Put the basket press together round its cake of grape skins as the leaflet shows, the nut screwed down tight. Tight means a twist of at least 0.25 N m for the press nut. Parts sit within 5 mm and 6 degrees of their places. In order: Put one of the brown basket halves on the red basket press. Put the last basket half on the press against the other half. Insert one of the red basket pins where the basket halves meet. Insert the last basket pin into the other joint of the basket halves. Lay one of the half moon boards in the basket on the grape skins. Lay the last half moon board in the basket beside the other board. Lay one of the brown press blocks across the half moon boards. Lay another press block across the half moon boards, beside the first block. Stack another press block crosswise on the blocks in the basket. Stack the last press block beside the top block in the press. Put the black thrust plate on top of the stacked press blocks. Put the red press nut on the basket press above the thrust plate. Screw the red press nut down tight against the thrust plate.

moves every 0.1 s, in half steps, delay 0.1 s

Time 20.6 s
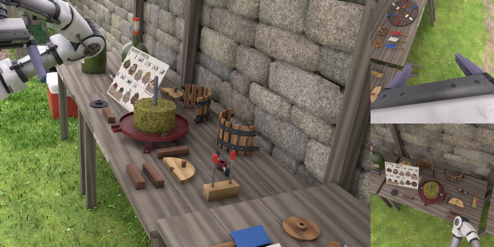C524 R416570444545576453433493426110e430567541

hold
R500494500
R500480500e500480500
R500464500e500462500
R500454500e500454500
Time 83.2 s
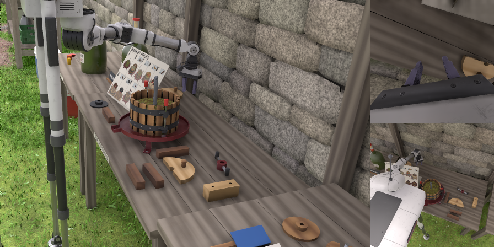C524 R518679763500600500415500553051e431603744

R500510508
R500508506
R501506504
hold
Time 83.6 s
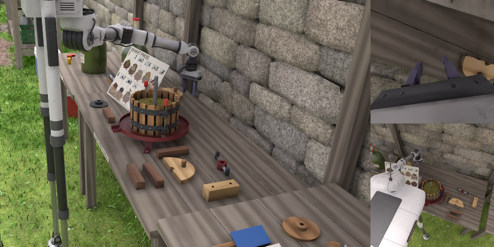C524 R518681765500600500415500553051e431604744

R500500500
hold
hold
B500503500
B500509500
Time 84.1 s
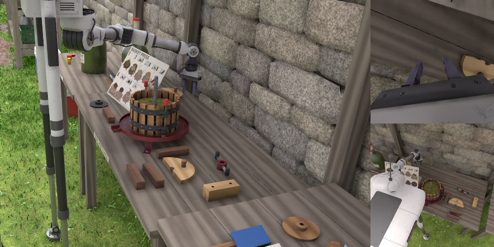C524 R518681765500600500415500553051e431604744

R500500500 B501517500
B501524500
B501530500
B501534500
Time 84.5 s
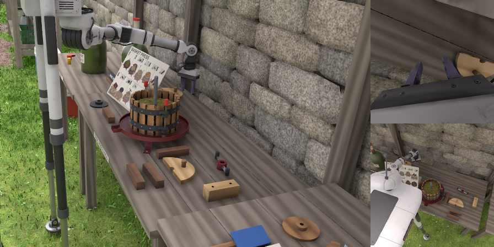C524 R515681773500600500415500553051e428604753

B502537500
B502540500
B502542500
B501541500
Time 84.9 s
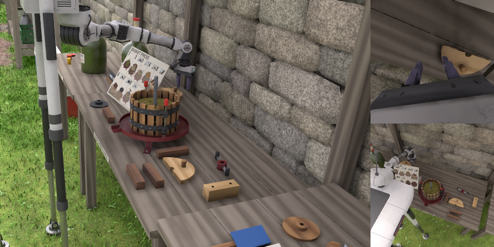C524 R508681789500600500415500553051e422604769

B501539500
B501537500
B502534500
B502529500
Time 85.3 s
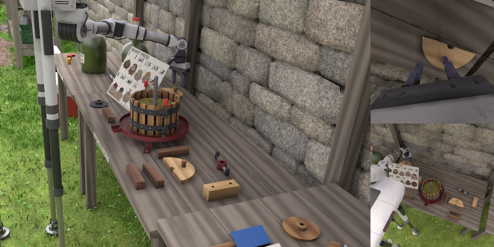C524 R502681804500600500415500553051e416604783

B501523500
B500516500
B500509500
hold
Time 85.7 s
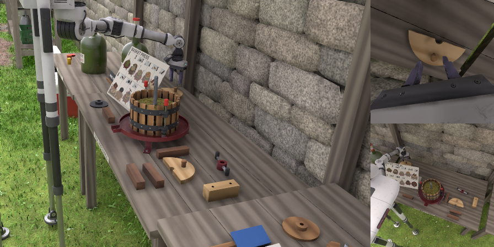C524 R500681811500600500415500553051e413604790

hold
hold
hold
hold
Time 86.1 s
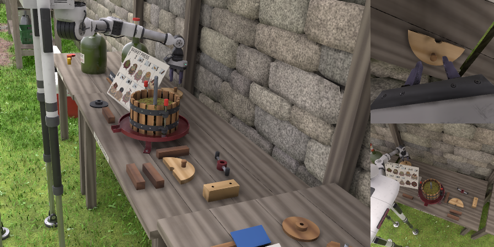C524 R500681811500600500415500553051e413604790

Re500492500
R499500498e511470501
Re515452500
R500502500e520444496
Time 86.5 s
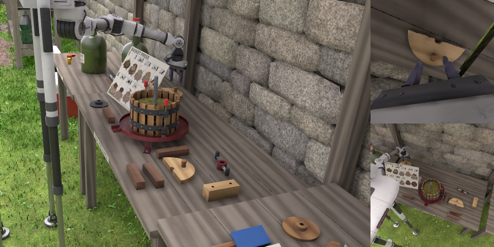C524 R500681811500600500415500553051e414601790

R500502500
R500500500
R498502499498500501500e531440484
R498502499e545418476
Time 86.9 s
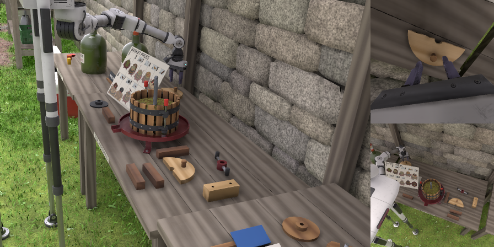C524 R500681810500600500415500553051e416594790

Re531438478
hold
hold
hold
